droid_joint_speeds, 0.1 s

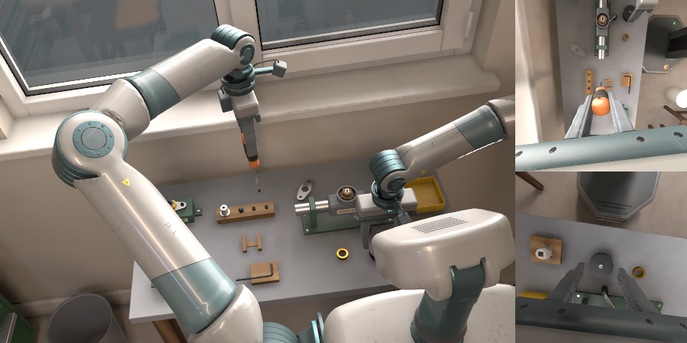R joints 101 22 -110 122 -90 72 -82, 466 -50 57, 0 0 -100, 0 100 0, 70. L joints 138 35 -126 97 127 -83 147, 584 234 333, 0 0 -100, -99 -17 0, 31. Torso joints 623. Base. Camera -235 191 1151, 67 3 -74, -8 -99 -11

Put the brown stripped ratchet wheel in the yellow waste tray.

[0.34, 0.01, 0.27, -0.20, 0.54, 0.23, -0.28, 0.45, 0.00, -0.01, 0.00, -0.02, 0.01, -0.01, -0.01, 0.83, -0.004, 0.000, 0.000, 0.00]
